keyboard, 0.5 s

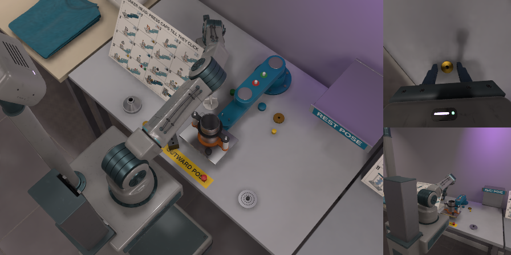R 30 1541 1163, -8 96 25, 95 0 30, 48. Base. Camera 1555, -2 89 46, 100 3 0

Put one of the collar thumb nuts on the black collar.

> x47
